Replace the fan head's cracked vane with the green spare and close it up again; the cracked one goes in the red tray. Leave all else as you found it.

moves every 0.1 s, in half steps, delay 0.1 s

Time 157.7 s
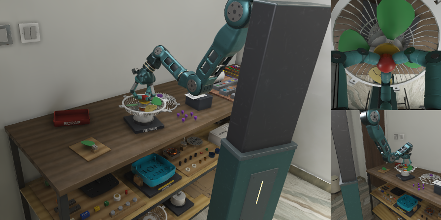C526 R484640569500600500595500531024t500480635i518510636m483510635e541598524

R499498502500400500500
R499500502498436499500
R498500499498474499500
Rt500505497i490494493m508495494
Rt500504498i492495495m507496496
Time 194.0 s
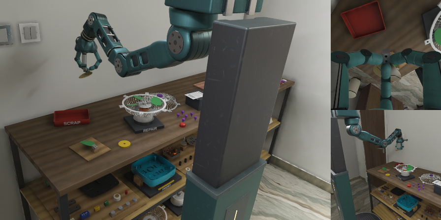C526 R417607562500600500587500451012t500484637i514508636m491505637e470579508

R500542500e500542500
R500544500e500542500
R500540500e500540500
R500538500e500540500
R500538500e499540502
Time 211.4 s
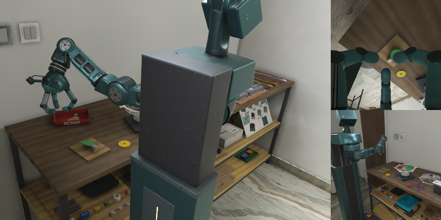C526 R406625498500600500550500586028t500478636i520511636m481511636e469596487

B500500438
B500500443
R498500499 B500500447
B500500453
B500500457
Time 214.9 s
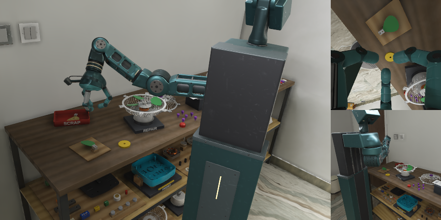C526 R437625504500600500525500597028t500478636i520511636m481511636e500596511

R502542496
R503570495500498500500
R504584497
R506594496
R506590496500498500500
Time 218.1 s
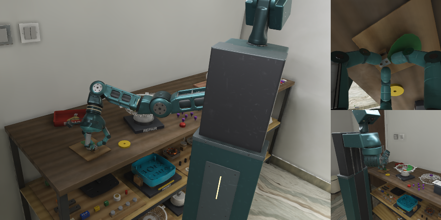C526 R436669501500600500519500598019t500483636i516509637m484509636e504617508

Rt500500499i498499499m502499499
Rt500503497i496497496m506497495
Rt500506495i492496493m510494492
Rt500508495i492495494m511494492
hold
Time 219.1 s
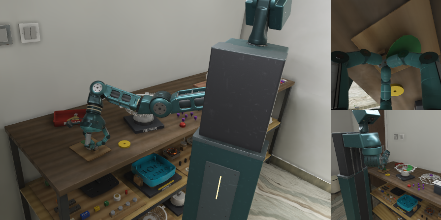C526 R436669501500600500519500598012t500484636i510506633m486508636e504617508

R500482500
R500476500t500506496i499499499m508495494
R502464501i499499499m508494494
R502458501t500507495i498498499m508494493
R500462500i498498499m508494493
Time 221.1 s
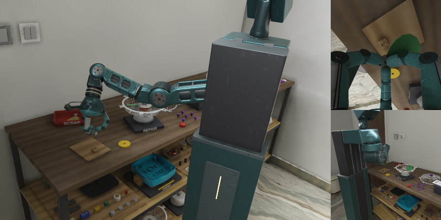C526 R436649501500600500519500598012t500484636i510505634m486508636e503607508

R503466499i497497497m509491492e500466500
R503464499i497497498m509491492e502462501
R500456500i498497498m509491492e500456500
R500458500i498497498m509491492e500458500
R500456500i498497498m509491492e500458500
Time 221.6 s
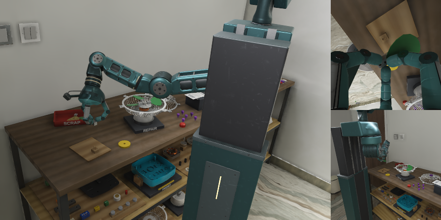C526 R436638501500600500519500598012t500484636i510505634m486508636e503597508

R500458500i498497498m509491492e500460500
R500464500i498497498m509491492e500464500
R500466500i498497498m509491492e503464499
R500464500i498497498m509491492e500462500
R500462500i498497498m509490492e500462500
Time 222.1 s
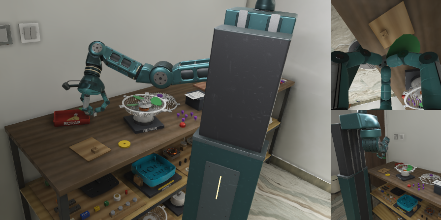C526 R436627501500600500519500598012t500484636i510505634m486508636e502586508

R502464501i498497498m509490492e500466500
R502464501i498497498m509490492e500466500
R500464500i498497498m508490492e500464500
R500464500i498497498m508490492e500464500
R501464498i499497498m508490492e500464500
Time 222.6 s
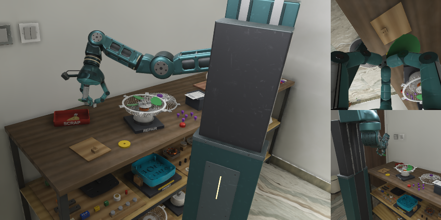C526 R436618501500600500519500598012t500484636i510505634m486508636e502576508

R501464498i499497498m508490492e500464500
R500464500i499497498m508490492e500464500
R500464500i499497499m508490492e500464500
R500464500i499497499m508490492e500464500
R500466500i499497499m508490492e500466500
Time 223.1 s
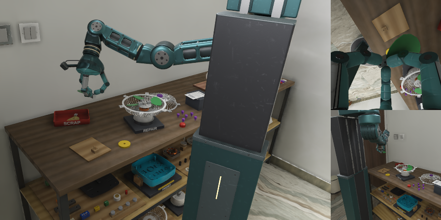C526 R436608501500600500519500598012t500484636i510506634m486508636e502567508

R502468501i499497499m508490492e500468500
R502464501i499497499m508490492e502464501
R500458500i499497499m508490492e500458500
R500460500i499497499m508490492e500460500
R500462500i499497499m508490492e500462500
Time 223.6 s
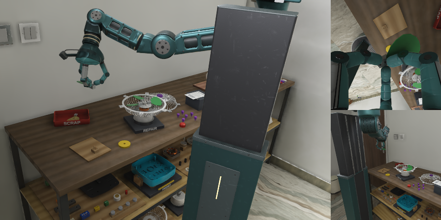C526 R436598501500600500519500598012t500484636i510505634m486508636e503557508

R501464498i499497499m508490492e500464500
R500466500i500497499m508490492e500464500
R500474500i500497499m508489492e503468499
R502484501i500497499m508489492e502478501
Ri500497499m508489492
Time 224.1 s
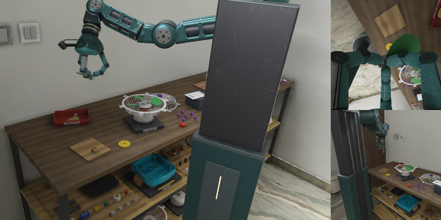C526 R436590501500600500519500598012t500484636i510506634m486508636e503547508

Ri500497499m508489492
R500498500i500497499m508489492
Ri500497499m508489492
Ri500497499m508489492
R499498502i500497499m508489492
R498500513503496504500i500497499m508489492
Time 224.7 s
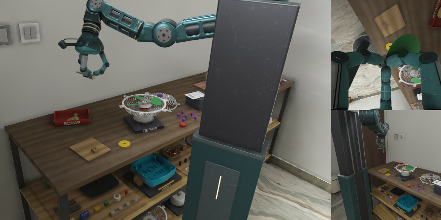C526 R436590501500600500519500598012t500484636i510506634m486508636e503546508

R495502527508494506500i500497499m508489492
R492506552514488512500i500497499m508489492
R488508577519482516500i500497499m508489492
R488510595524476519500i500497499m508489492
R490512603528474521500i500497499m508489492
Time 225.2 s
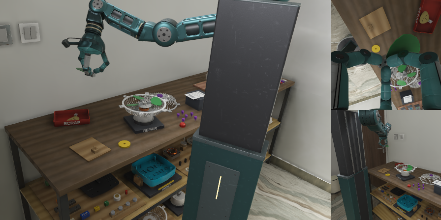C526 R433591514489599510508490599012t500484636i510506634m486508636e503547511

R497512604532476525500i500497499m508489492
R504512603534476531500i500497499m508489492
R517508594537478537500i501497499m508489492
R531502585540482541500i501497499m508489492
R547496580544482538500i501497499m508489492
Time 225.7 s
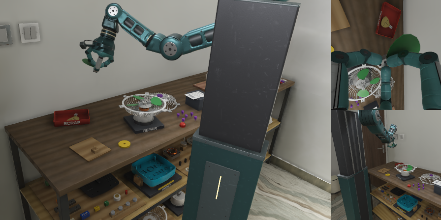C526 R433594542458584533494461592012t500484636i510506634m486508636e511561519

R560490580545482534500i501497499m508490492
R570488578547482526500i501497500m508490492
R573488577546484515500i501497500m508490492
R575488577546486506500i501497500m508490492
R575490577545486500500i501497500m508490492
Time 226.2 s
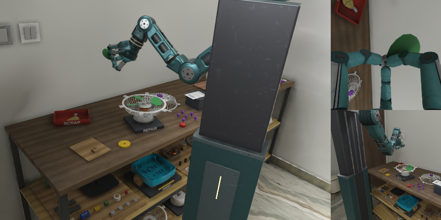C526 R449591564433553552494427568012t500484636i510506634m486508636e532585521

R579492574544486493500t500509493i501497500m508490492
R581492570542488488500i501497500m508490492
R585492568541488485500i501497499m508490492
R586494564539488481500i501497499m508490492
R590494561539490477500i501497499m508490492
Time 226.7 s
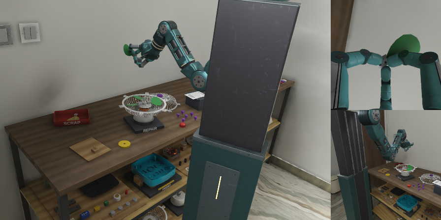C526 R470588584429536560481408533012t500484636i510506634m486508636e546593523

R592496558536490473500i501497500m508490492
R594496554533490470500i501497500m508490492
R595496551531490466500i501497500m508490492
R597498547530490464500i501497500m508490492
R597500543527492460500i501497500m508490492
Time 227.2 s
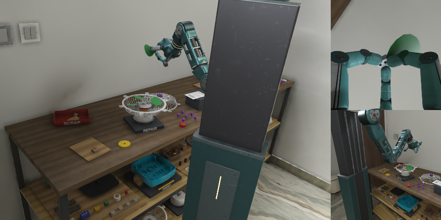C526 R495587599432535564455411500012t500484636i510506634m486508636e556597526

R600498537522492457500i502497500m508490492
R602498534518492455500i502497500m508490492
R604500530515492454500t500508494i495497495m508491493
R604502524511492452500m508491493
R605502518506492449500i498499498m508490493
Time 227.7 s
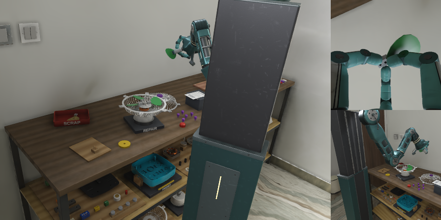C526 R523587609443548566425437480012t500484636i509505634m486508636e564598529

R605502513501492449500m508490493
R604502508497494449500m508490493
R604502503491494448500m508490493
R605502497486494448500m508490493
R604504490481494450500m508490492
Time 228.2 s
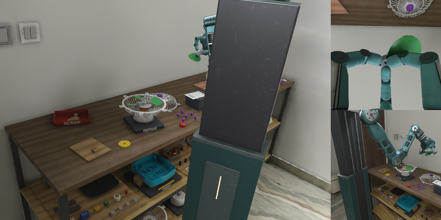C526 R552589612466571562406477475012t500484636i509505633m486508636e568596534

R603502483474494449500m508490492
R599502477469494451500m508490492
R593506471464496457500m508490492
R585514469462498465500m508490492
R565536475464500475500m508490492
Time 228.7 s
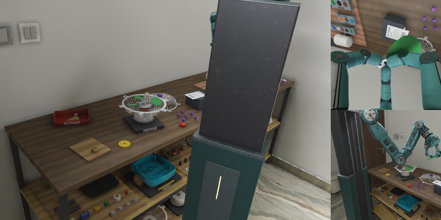C526 R579591606499592539405511471012t500484636i509505633m486508636e572593541

R541560481466506487500m508490492
R522584489469512500500m508490492
R508598497474514507500m508490492
R502602501477516511500m508490492
R501594503481514511500m508490492
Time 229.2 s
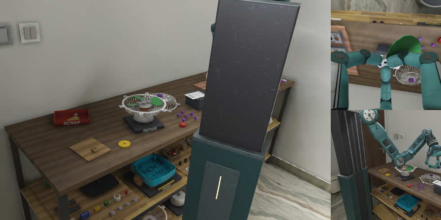C526 R588611602505599511404508475012t500484636i509505633m486508636e576594540

R501572503485512508500m508490492
R500548500490508506500m508490492
R500524500m508490492
Rm508490492
R500500500500500500500m508490492
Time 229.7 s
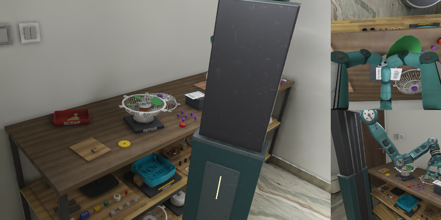C526 R588625602500600500402500482012t500484636i509505633m486508636e578595540

Rm508490492
Rm508490492
Ri499498499m508490492 B500500503
Ri499498499m508490492 B500500512
Ri499498499m508490492 B500500524
R497498501i499498499m508490492 B500500536
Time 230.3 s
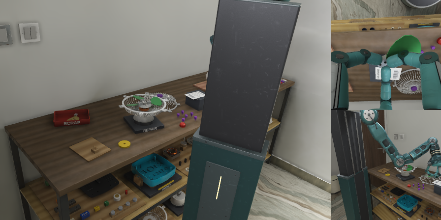C526 R586625602500600500402500481012t500484636i510505633m486508636e577595540

R496498500i499498499m508490492 B500500545
Ri499498499m508490492 B500500554
R498500499i499498499m508490492 B500500562
Ri499498499m508490492 B500500569
Ri499498499m508490492 B500500574
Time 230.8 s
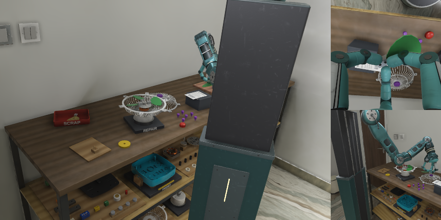C526 R564625602500600500407500464012t500484636i510505633m486508636e566595539

R498500499i499498499m508490492 B500500578
Ri499498499m508490492 B500500580
Ri499498499m508490492 B500500580
Ri499498499m508490492 B500500579
Ri499498499m508490492 B500500577
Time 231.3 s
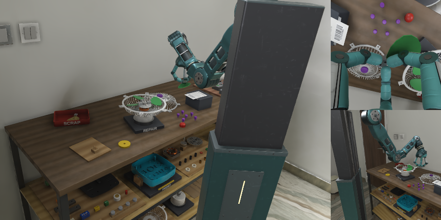C526 R528625594500600500421500439012t500484636i510505633m486508636e549595534

Ri499498499m508490492 B500500573
Ri499498499m508490492 B500500566
Ri499498499m508490492 B500500558
R502500501i499498499m508490492 B500500550
Ri499498499m508490492 B500500541
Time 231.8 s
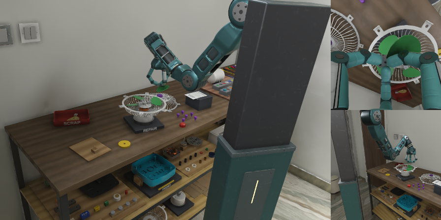C526 R500625578500600500439500421012t500484636i510505633m486508636e535595525

Ri499498499m508490492 B500500531
R502500501i499498499m508490492 B500500520
Ri499498499m508490492
R504500502i499498499m508490492
Ri499498499m508490492
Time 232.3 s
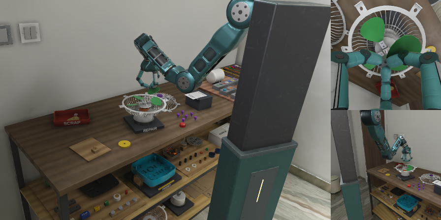C526 R490625570500600500448500415012t500484636i510505634m486508636e530595521

Ri499497499m508490492
Ri499497499m508490492
Ri499497499m508490492
Ri499497498m508490492
Ri499497498m508490492
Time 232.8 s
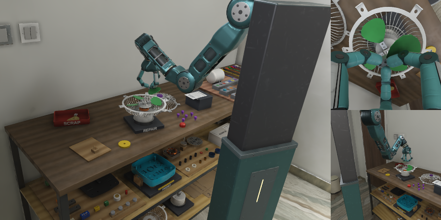C526 R491625570500600500447500415012t500484636i510505634m486508636e531595521

Ri499497498m508490492
Ri499497499m508490492
R499500497i499497499m508490492
R497510480i499497499m508490492
R495522462i499497498m508490492
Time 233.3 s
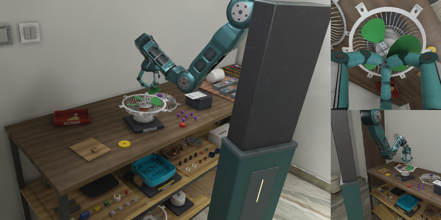C526 R491625570500600500447500415012t500484636i510505634m486508636e531595521

R495536462500498500500i499497498m508490492
R496542473i499497498m508490492
R498530486i499497498m508490492
R499512497i499497498m508490492
Ri499497499m508490492
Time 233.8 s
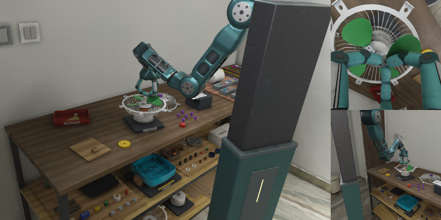C526 R490633562500600500448500415012t500484636i509505633m486508636e534598516

Ri499497499m508490492
Ri499497499m508490492
R501500498i499497498m508490492
Ri499497498m508490492
R500504500i499497498m508490492
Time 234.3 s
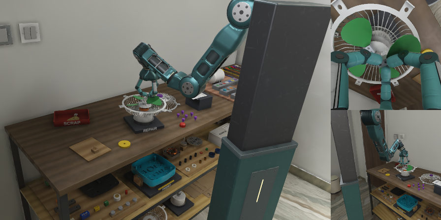C526 R489634563500600500448500415012t500484636i510505634m486508636e534598516

R497508501i499497498m508490492
R494518499501500498500i499497498m508490492
R491526500504502497500i499497499m508490492
R491528500505502496500i499497499m508490492
R494526499i499497499m508490492
